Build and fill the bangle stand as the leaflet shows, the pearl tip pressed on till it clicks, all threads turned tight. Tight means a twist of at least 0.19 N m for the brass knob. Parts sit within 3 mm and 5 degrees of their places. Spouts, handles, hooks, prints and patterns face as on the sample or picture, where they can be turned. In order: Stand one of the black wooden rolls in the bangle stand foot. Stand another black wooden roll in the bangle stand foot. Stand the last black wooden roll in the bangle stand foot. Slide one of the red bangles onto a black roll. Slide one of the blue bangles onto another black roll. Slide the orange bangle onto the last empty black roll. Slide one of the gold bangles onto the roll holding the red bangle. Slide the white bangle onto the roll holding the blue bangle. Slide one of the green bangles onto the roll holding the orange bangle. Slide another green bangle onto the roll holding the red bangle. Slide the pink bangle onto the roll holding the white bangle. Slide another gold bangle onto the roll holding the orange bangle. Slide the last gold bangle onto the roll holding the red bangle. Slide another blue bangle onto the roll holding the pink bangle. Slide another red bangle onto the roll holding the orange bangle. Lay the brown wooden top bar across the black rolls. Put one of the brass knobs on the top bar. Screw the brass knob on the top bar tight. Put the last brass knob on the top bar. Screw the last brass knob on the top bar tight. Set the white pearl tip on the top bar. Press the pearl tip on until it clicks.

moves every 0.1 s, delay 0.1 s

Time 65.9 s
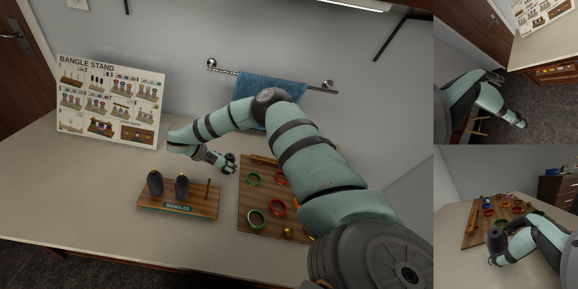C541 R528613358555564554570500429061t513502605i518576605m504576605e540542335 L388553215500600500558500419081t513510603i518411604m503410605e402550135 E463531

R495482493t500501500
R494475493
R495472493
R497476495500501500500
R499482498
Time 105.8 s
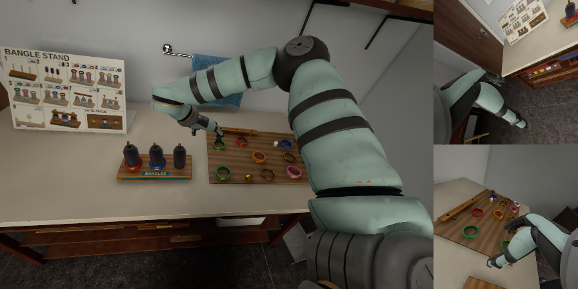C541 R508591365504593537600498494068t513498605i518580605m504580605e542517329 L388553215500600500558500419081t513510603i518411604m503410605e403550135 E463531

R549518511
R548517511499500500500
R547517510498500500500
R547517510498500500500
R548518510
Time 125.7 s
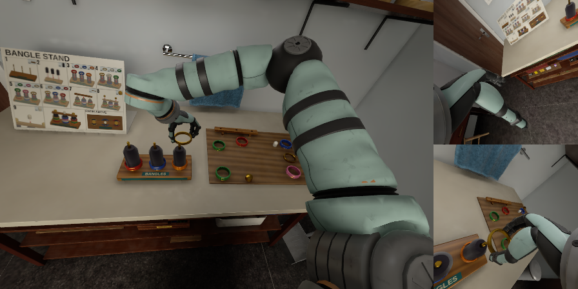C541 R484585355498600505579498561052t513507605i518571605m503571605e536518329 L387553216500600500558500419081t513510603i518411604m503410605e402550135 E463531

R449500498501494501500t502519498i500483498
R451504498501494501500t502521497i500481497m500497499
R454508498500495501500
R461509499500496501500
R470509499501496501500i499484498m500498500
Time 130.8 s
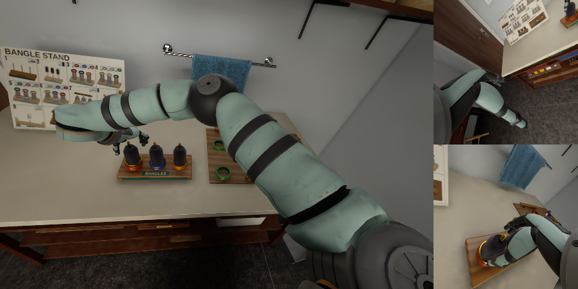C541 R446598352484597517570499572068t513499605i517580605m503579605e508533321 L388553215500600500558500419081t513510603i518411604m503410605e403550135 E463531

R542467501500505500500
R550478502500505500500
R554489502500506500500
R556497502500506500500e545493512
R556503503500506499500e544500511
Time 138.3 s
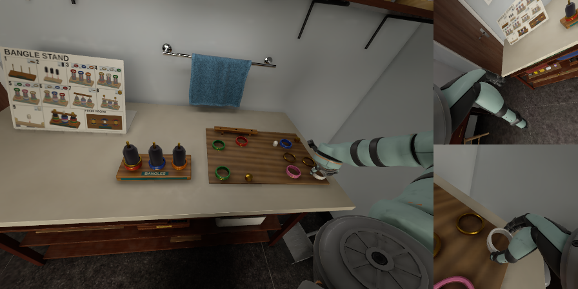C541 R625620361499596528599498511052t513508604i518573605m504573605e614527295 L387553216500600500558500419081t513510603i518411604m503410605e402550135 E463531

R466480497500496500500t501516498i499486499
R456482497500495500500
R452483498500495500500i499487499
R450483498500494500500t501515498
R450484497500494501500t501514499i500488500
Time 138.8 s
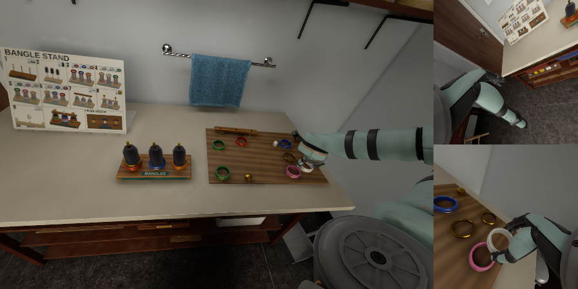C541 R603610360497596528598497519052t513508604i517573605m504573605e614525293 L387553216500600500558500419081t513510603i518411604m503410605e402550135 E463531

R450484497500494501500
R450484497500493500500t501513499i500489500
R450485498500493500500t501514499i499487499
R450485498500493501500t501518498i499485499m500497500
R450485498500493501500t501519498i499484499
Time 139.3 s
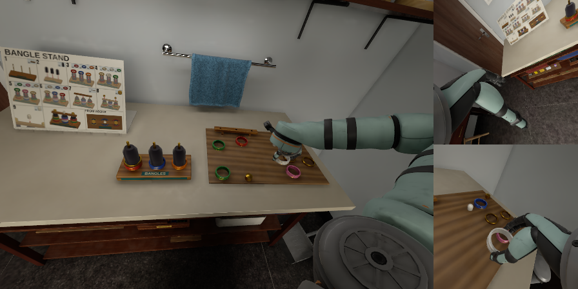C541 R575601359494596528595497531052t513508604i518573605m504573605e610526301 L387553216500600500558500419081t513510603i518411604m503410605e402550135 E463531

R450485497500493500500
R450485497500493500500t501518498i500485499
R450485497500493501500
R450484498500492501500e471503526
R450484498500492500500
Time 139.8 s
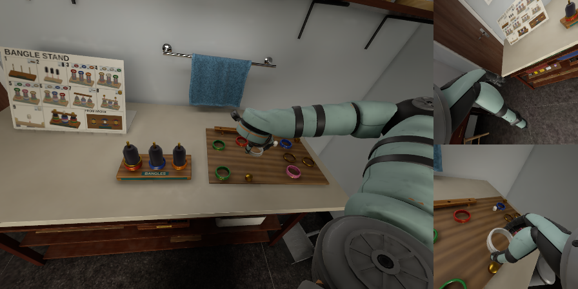C541 R546594358490596526590498544052t512509605i518573606m503573605e599530315 L387553216500600500558500419081t513510603i518411604m503410605e402550135 E463531

R450484497500493500500t502516498i499486499
R450486497500493501500
R450487497500493501500e459493518
R450489497500493500500e454487515
R449490497500493500500e452482510
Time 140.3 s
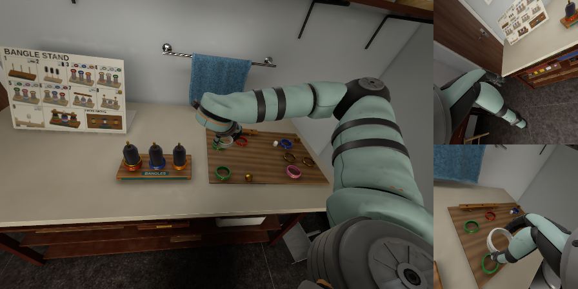C541 R518586357486596524583498555052t513509605i518573605m503573605e578529328 L387553216500600500558500419081t513510603i518411604m503410605e402550135 E463531

R449492497500493501500e450483506
R449494498500494501500t501517498i499485499
R449497498500494501500e454497503
R450502497500493500500e453499500
R452505497500494500500t501518498m501497500e454504498
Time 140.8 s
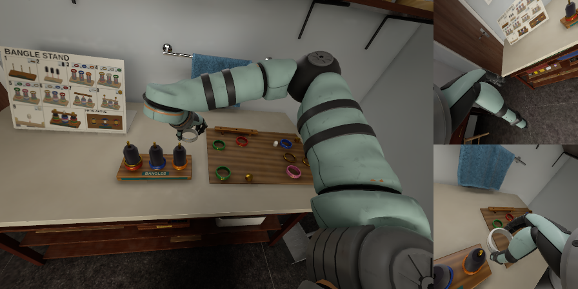C541 R489584356484596522576498565052t513509605i517573605m503573605e552523332 L388553215500600500558500419081t513510603i518411604m503410605e403550135 E463531

R455508498500495501500
R462509498500495501500
R470509498500496501500
R480508499
R488507499501499501500
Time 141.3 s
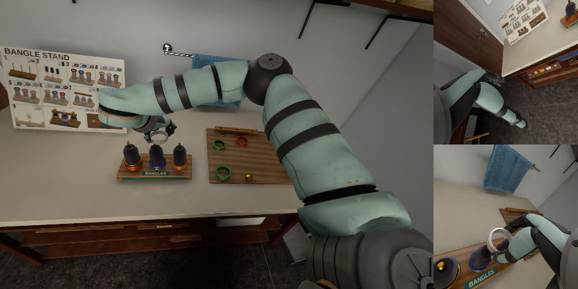C541 R467589355483596521570497571052t512509605i517573605m504573605e531526330 L388553215500600500558500419081t513510603i518411604m503410605e403550135 E463531

R495503500
R500500500
hold
hold
hold
Rt502517498i500486499
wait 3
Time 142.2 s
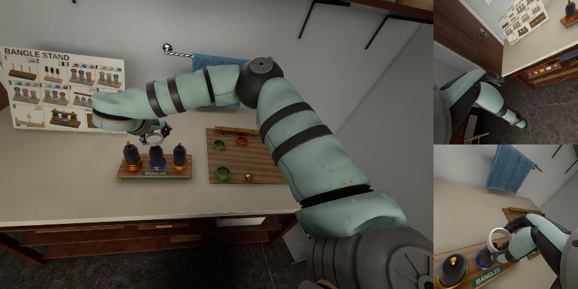C541 R465591355482596521570497572052t513509605i518573605m504573605e527528330 L388553215500600500558500419081t513510603i518411604m503410605e403550135 E463531

hold
R502498500
hold
R502499500
R502499500
Rt502516499i499486499m500498500
R502500500
R501506499
R501513499t502519497i499485498m500497499
R501521499i499484498e496511501
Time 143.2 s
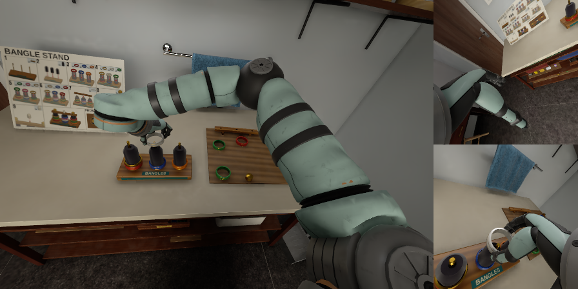C541 R465592355482596521570497572052t513508605i518573605m504573605e527529330 L388553215500600500558500419081t513510603i518411604m503410605e403550135 E463531

R501526499t502520497e492509499
R501528499m500497500e492511499
R502528499t501517498i499487499e494518501
R502525500t501515498i499488499m500498500e496519502
R501521500t501513499i499489500m500499501e495513500
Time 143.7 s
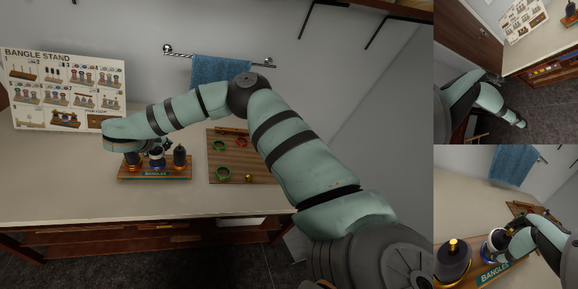C541 R465607355482596521570497572052t513509605i517573605m504573605e524536330 L388553216500600500558500419081t513510603i518411604m503410605e403550135 E463531

R501516500t501512499i500490500m500499500e495509499
R501510499e495504498
Rt501514499i500487499m501498500e497502499
R502499500t501516498i499485499m501497500
Rt501517498
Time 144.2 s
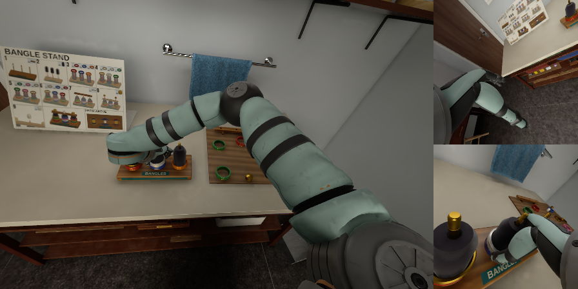C541 R465615354482596521570497572052t513509605i517573605m504574605e522539330 L388553215500600500558500419081t513510603i518411604m503410605e403550135 E463531

Rt501518498
Rt501514499i500489500m500498500
Rt500505500i500496500m500499500
Rt500499500i500501500m500501500
Rt500499500i500501500m500502500
R502497500t500498500i500502500m500502500
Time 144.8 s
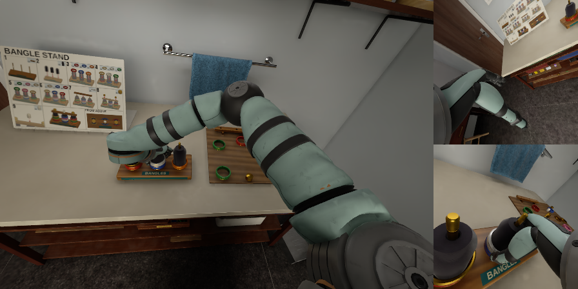C541 R465615355482596521570497572054t513507605i517574605m504574605e522539330 L388553215500600500558500419081t513510603i518411604m503410605e403550135 E463531

R502488500t500498500i500502500m500503500
R501477500t500493500i500506500m500506500
R501466499t500493500m500505500
R503458499500501500500i500503500m500503500
R512455499499505500500
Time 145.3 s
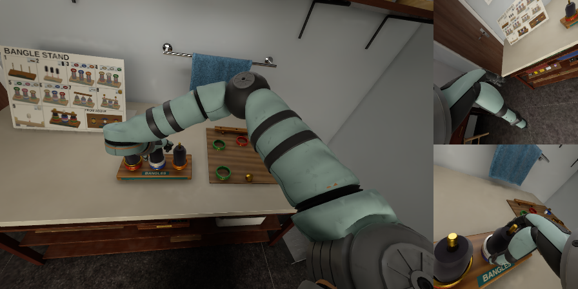C541 R465606355482596521570497572065t513501605i517580605m504579606e523533329 L388553215500600500558500419081t513510603i518411604m503410605e403550135 E463531

R523456499499510500500
R535464499500514500500
R544474498500516500500
R548492498500518500500
R550509498500519499500
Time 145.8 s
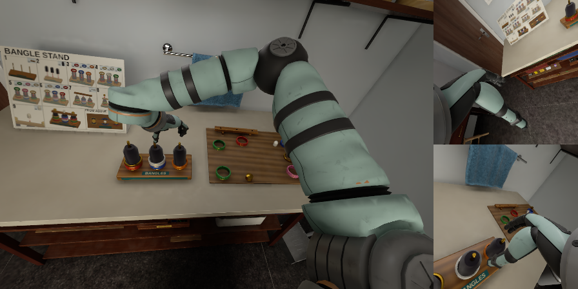C541 R479586354485596524582498557068t513499605i517580605m504580606e535518328 L388553215500600500558500419081t513510603i518411604m503410605e403550135 E463531

R548520498499519499500
R545525498499519500500
R544529498500520500500
R542531498500519499500
R541532498500517499500
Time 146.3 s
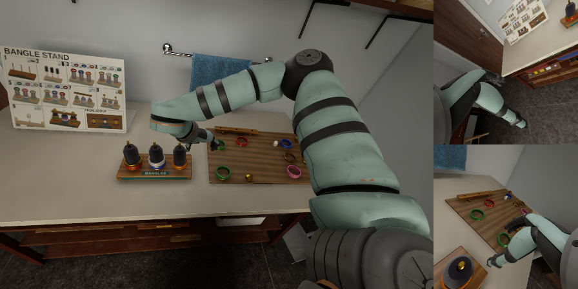C541 R505597353495596528597499524068t513499605i517580605m504580606e549523332 L388553215500600500558500419081t513510603i518411604m503410605e402550135 E463531

R539531498500516500500
R533527498499514500500
R526523499499510500500
R517517499500506500500
R510512499500503500500
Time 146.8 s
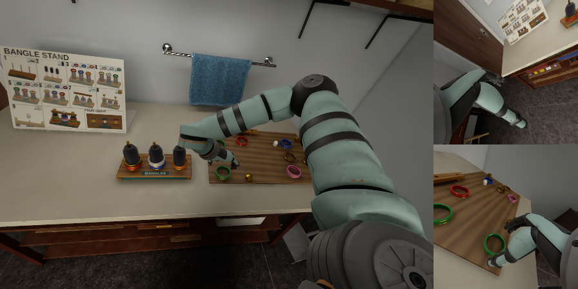C541 R523613352503596527600498496068t513499605i517580605m504580606e559533334 L388552215500600500558500419081t513510603i518411604m503410605e402550135 E463531

R505506499
hold
hold
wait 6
R500499499
hold
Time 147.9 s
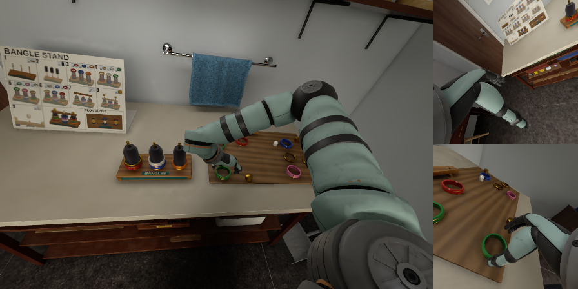C541 R526617352503596527600498494068t513499605i517580605m504580606e560536334 L388553215500600500558500419081t513510603i518411604m503410605e402550135 E463531

hold
R501499500
hold
R501500500
R501507501
R501514502
R501514502501500500500
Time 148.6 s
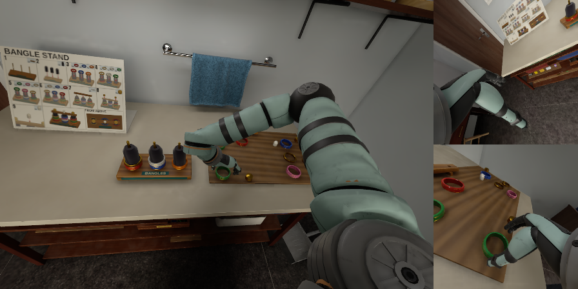C541 R526619352504596527600498494068t513499605i517580605m504580606e560537335 L388553215500600500558500419081t513510603i518411604m503410605e402550135 E463531

R502511502
R502506501
R501501500m499500500
hold
hold
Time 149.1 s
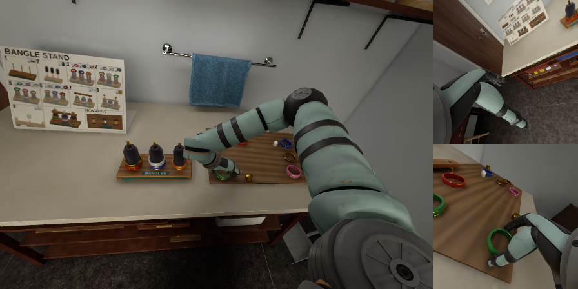C541 R526624353504596528600497494068t513499605i517580605m504580605e558540335 L388553215500600500558500419081t513510603i518411604m503410605e402550135 E463531

Rt500502500i500497500m499497500
Rt500508500i500492500m499495500
Rt500504500i500495500
Rt500504500i500495500m500495501
Rt500504500i500496500m500494501
hold
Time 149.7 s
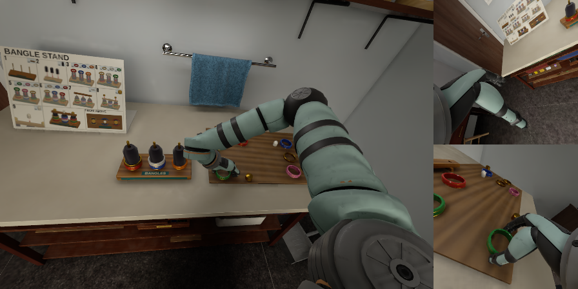C541 R526624353504596528600497494059t513504605i517573605m504579605e558540335 L388553215500600500558500419081t513510603i518411604m503410605e402550135 E463531

Rt500499500i501500500
Rm499495500
hold
Rt500501500i500499500m499500500
Rt500508500i499494500m499497500
Rt501516499i499490499m500494500
Rt501520498i499487499m500492500
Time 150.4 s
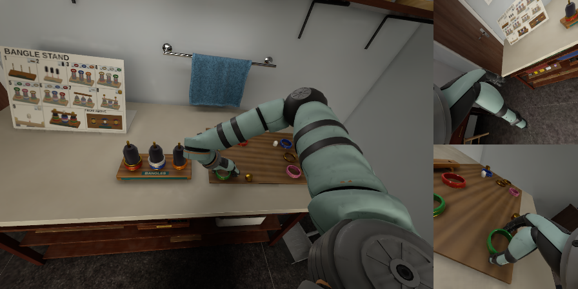C541 R526624353504596528600497494058t513505605i518572605m504580605e558540335 L388553215500600500558500419081t513510603i518411604m503410605e402550135 E463531

Rm500491500
Rt501518498i500485499m499490500
Rt502518498i500483499m499490500
Rt502518498i500483498m499491500
R500499500m499492500
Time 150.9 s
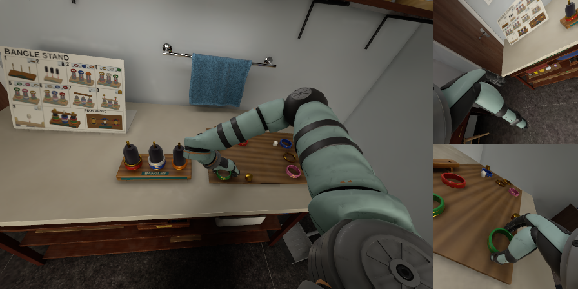C541 R526624353504596528600497494053t512508604i518573605m504576605e558540335 L388553215500600500558500419081t513510603i518411604m503410605e402550135 E463531

R500493500
R499485500t502519498m500496500
R496476500500498501500t502518498i499486499m500499500
R492469500500495500500t502517498i499487499
R486463500500492500500t502516498
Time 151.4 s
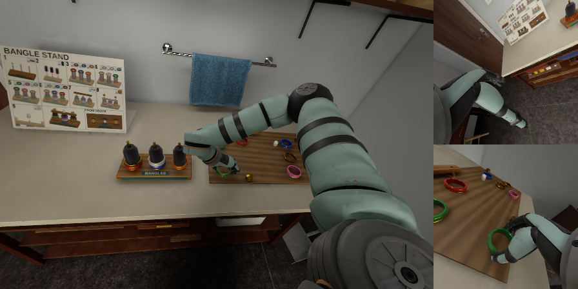C541 R525618353503596528600498495052t512508605i519572605m503572605e560536334 L388552215500600500558500419081t513510603i518411604m503410605e402549134 E463531

R480460501500489500500i499485499m500499500
R475459502500487500500e490479495
R471460503500486500500
R466465503500485500500t502515499
R462471503500486500500
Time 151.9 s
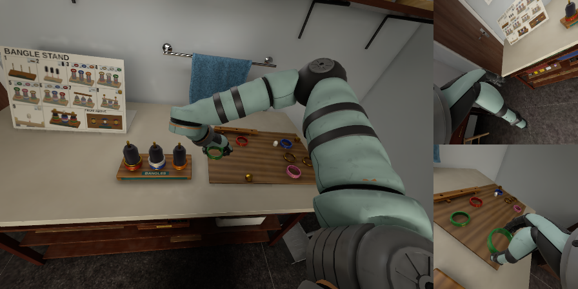C541 R513597355497596528599498517052t512508604i519572605m503573605e556524332 L388553215500600500558500419081t513510603i518411604m503410605e402550135 E463531

R459480504500487500500
R459489504501488500500t502517498
R465496503501490501500t503519498i499484498m500498500
R472501503500492501500t503520498
R482505502t503519498
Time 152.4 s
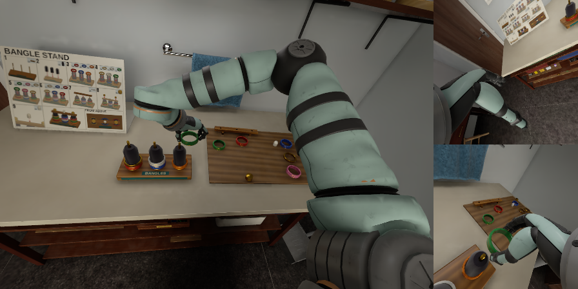C541 R491588357491596526592498539052t512508604i519572605m503573605e541519330 L388553215500600500558500419081t513510603i518411604m503410605e403550135 E463531

R491507500500498501500t502518498i499485499
R497504500i499486499
hold
hold
Rt501517498i499485498
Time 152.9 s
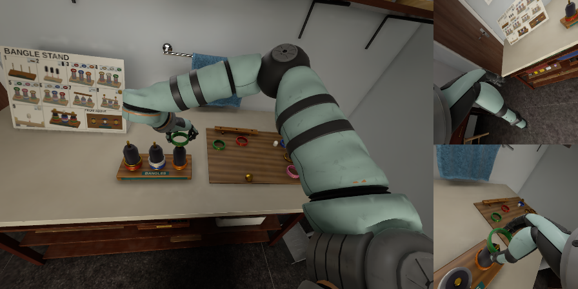C541 R485590357489596526590498543052t513508605i518572605m503573605e536521330 L388553215500600500558500419081t513510603i518411604m503410605e403550135 E463531

hold
hold
Ri499487499m501499499
Rt501516498
Rt501515499
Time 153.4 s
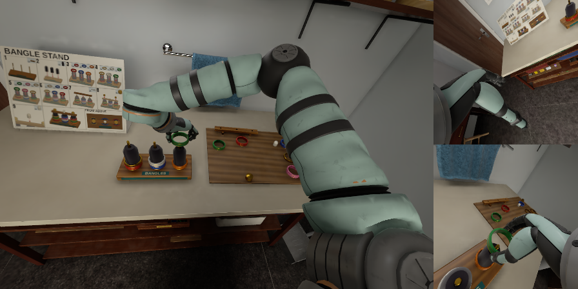C541 R485590357489596526590498543052t513508604i518572605m503573605e536521330 L388553215500600500558500419081t513510603i518411604m503410605e403550135 E463531

Ri499486499
R501500499m500499500
R501506499t502517498i499485498
R500514499t502519498i499484498m500498500
R500521499i499483498
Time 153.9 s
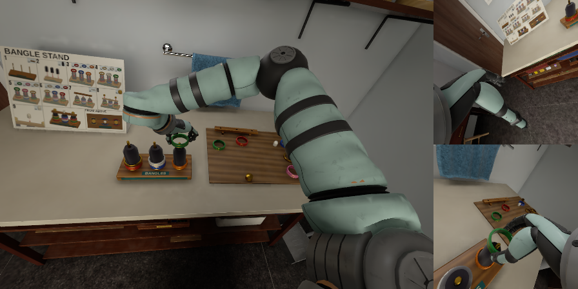C541 R485593357489596526590498543052t512508605i518572605m504573605e536522330 L388553215500600500558500419081t513510603i518411604m503410605e403550135 E463531

R500526499
R501528500i499485499
R502528500
R502526499t502518498
R501522499
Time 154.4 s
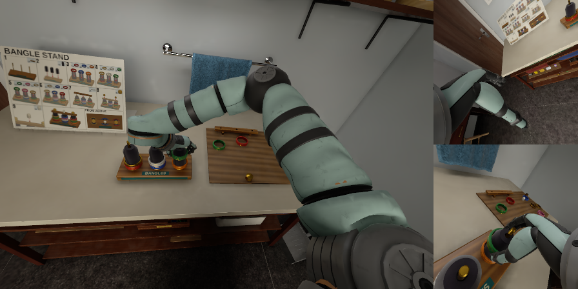C541 R484608357490596526590498543052t513508605i517572605m504573605e533531332 L388553215500600500558500419081t513510603i518411604m503410605e403550135 E463531

R501516500
R502510500
R502504499e499508501
R501500499e500507501
Re499503500
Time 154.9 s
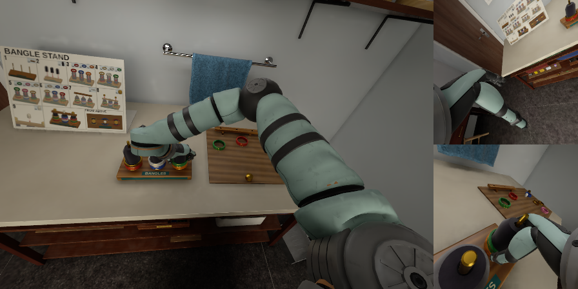C541 R484615357489596526590498543052t513508605i517572605m504573605e531538333 L388553215500600500558500419081t513510603i518411604m503410605e403550135 E463531

hold
hold
Rt501514499i500488499
R501499500500499500500t500505500i500496500m500499500
Rt500499500i500501500m500501500
R502497500t500499500i500501500m500502500
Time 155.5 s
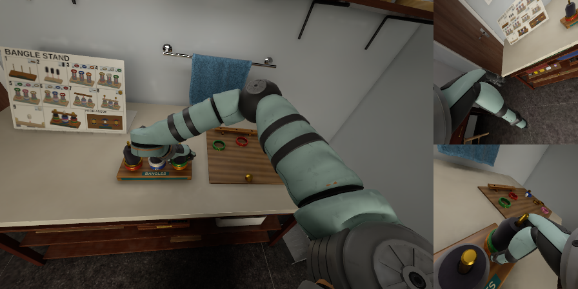C541 R484616357489596525590498544052t512507605i518572605m504573605e531538333 L388553215500600500558500419081t513510603i518411604m503410605e403550135 E463531

R502488499500501500500t500498500i500502500m500502500
R501479499t500498500i500502500m500503500
R501470500t500494500i500506500m500506500
R502464502t500494500m500505500
R505466511
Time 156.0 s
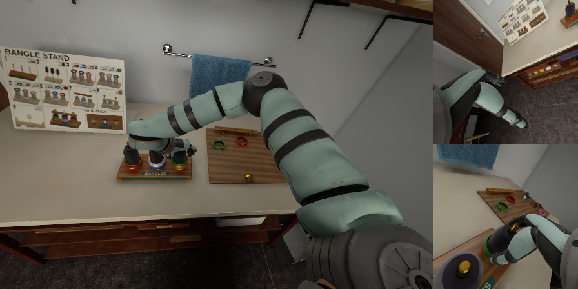C541 R484608357490596526590498543060t512504605i518576605m503577605e533533332 L388553215500600500558500419081t513510603i518411604m503410605e403550135 E463531

R509475522i500501500
R514492533499500499500
R520507540
R530515535498499500500
R539516527498499500500
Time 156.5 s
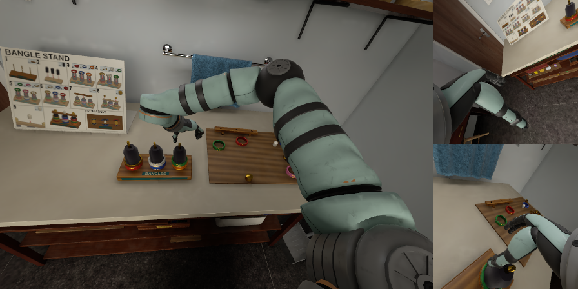C541 R490599371490597524590498543068t512499605i518580605m503580605e538528333 L388553216500600500558500419081t513510603i518411604m503410605e403550135 E463531

R544516520499500500500
R545516517499500500500
R541516519499500500500
R536516522499500499500
R529515521499500499500
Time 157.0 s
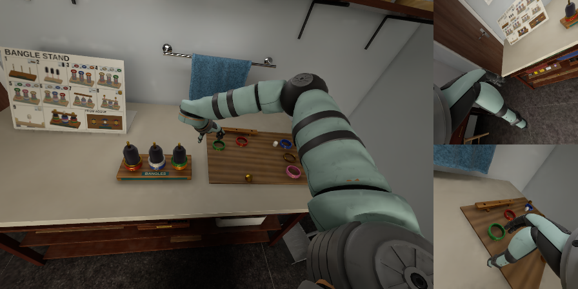C541 R512609383490597521590500544068t512499605i518580605m503580605e555533335 L388553215500600500558500419081t513510603i518411604m503410605e402550135 E463531

R522514517499500500500
R514511511
R509508506
R505504502
R501500500
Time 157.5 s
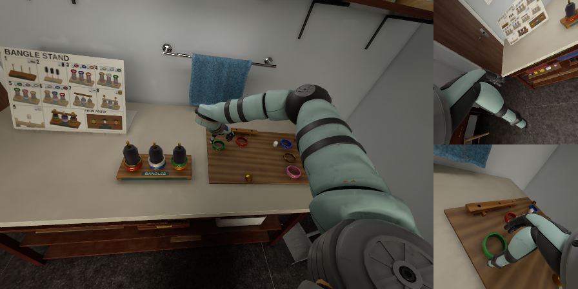C541 R523617391491598519590500544068t512499605i518580605m503580605e559538335 L388553215500600500558500419081t513510603i518411604m503410605e402550135 E463531

hold
hold
hold
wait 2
R501505500
R501512500
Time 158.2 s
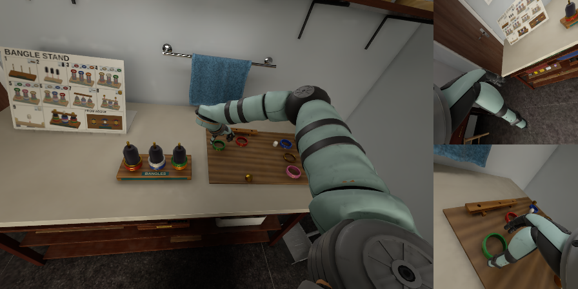C541 R523617392491598519590500544068t512499605i518580605m503580605e559539335 L388553215500600500558500419081t513510603i518411604m503410605e402550135 E463531

R501514501
R500511501499500500500
R500506500
hold
hold
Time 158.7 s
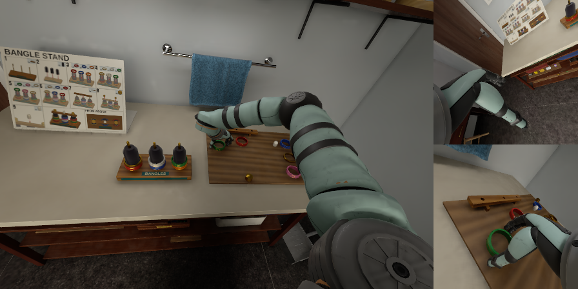C541 R523624392491598518590500544068t512499605i518580605m503580605e557543335 L388553215500600500558500419081t513510603i518411604m503410605e402550134 E463531

R501498500t500502500i500497500m500497501
Rt500504500i500495500m500494501
Rt500504500i500495500
Rt500504500i500495500m500495500
Rt500504500i500495500m500495500
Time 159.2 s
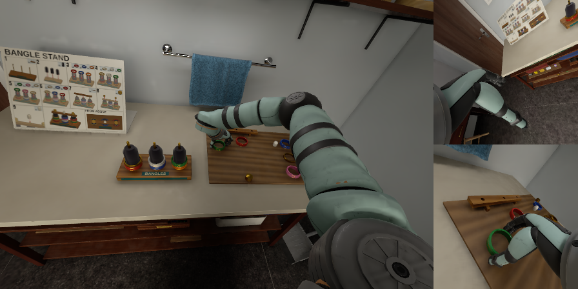C541 R523624392491598518590500544060t512503605i518575605m503576606e557543336 L387553215500600500558500419081t513510603i518411604m503410605e402550135 E463531

Rt500504500i500496500m500495500
Rt500504500
Rt501506500i500496500m500498499
Rt501513500i500491500m500496499
Rt501520498i499487499m500494499
hold
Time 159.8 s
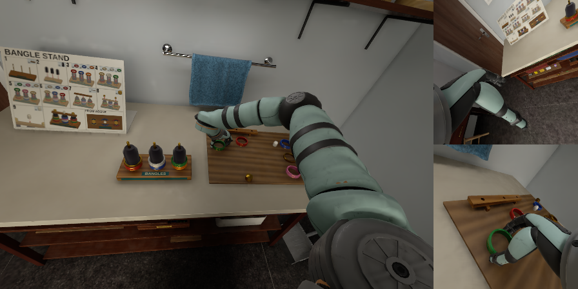C541 R523624392491598518590500544053t513506605i518572605m503572605e557543336 L388553215500600500558500419081t513510603i518411604m503410605e402550135 E463531

Rt501520498i499486499m500493499
hold
hold
R501491499
R499482498
R492477495500499500500
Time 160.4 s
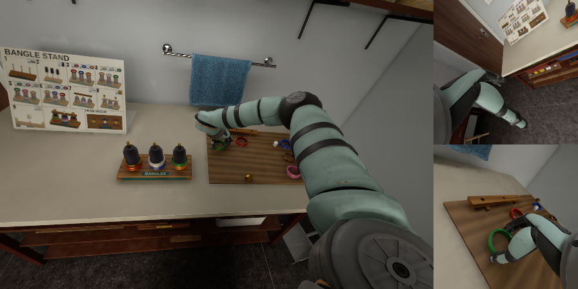C541 R523622392491598518590500544052t513507605i518571605m503571605e557542335 L388553215500600500558500419081t513510603i518411604m503410605e402550134 E463531

R483475490500498500500
R472474485500496500500
R464473481500495500500
R460473479500495500500
R460474479500495500500
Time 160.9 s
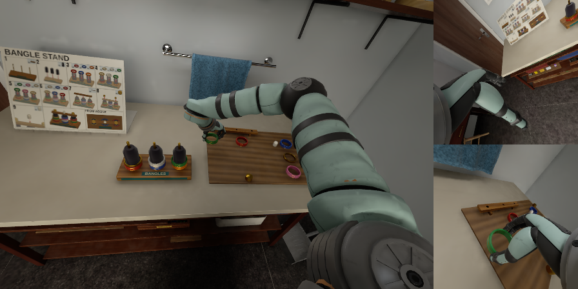C541 R510609386490598518587500549052t513507605i518571605m503571605e553534335 L387553215500600500558500419081t513510603i518411604m503410605e402550135 E463531

R459475478500494500500
R459475478500494500500e475492496
R459475478500494500500
R459476478500494501500
R459477478500494501500
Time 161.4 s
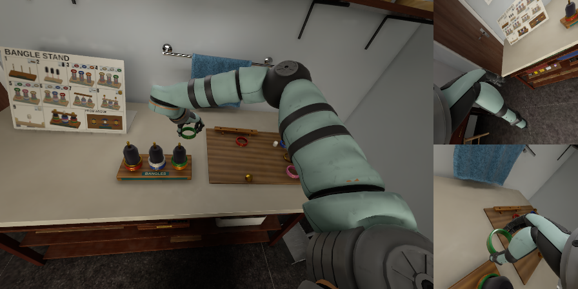C541 R487596375489598517581499558052t513507605i518571605m503571605e540527332 L388553215500600500558500419081t513510603i518411604m503410605e402550135 E463531

R458478478500494500500
R457480477499494500500t500520497m501493499
R457484477500494500500
R458491478500495501500
R461498479500495501500t500519498
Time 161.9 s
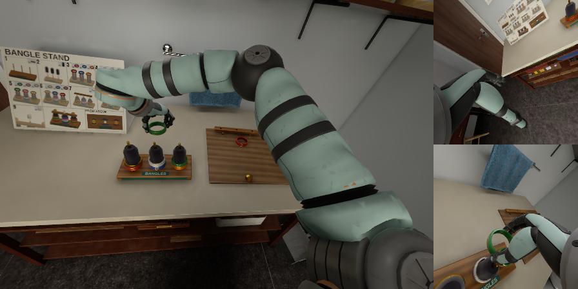C541 R463585362487598516574499567052t512507605i518571605m503571605e522523326 L388553215500600500558500419081t513510603i518411604m503410605e403550135 E463531

R468506482500496500500t501516499i499488499m501494500
R475511486500497500500t501514499i499490499m501495500
R484511491500498501500t501513499
R492509495
R498505497i500491499
